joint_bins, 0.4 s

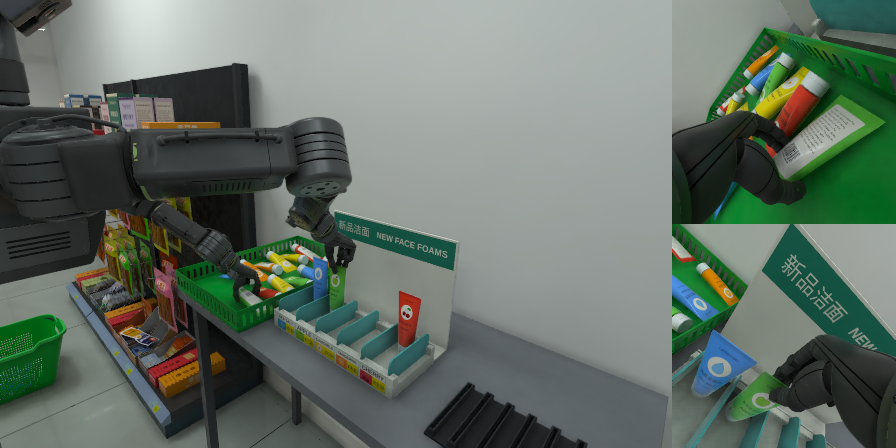R joints 95 32 -122 91 48 -49 87, 615 -142 163, 4 0 -100, 100 -4 4, 3, tips 12 30 105, 20 44 106, 6 46 105, -9 36 47, -18 35 43. L joints 58 33 -98 97 18 -71 86, 506 124 26, -1 14 -99, -100 -5 0, 44, tips 12 -11 104, 20 -68 106, 5 -67 106, -8 -34 56, -18 -32 50. Torso joints 827. Base. Camera -7 -740 535, 69 67 -28, 70 -71 1

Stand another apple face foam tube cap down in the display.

128 127 130 126 130 122 133 0 128 128 128 128 128 128 128 128 128 128 128 128 128 128 128 128 128 128 128 128 128 128 141 128 128 128 128 128 128 128 128 128 128 128 128 128 128 128 128 128 128 128
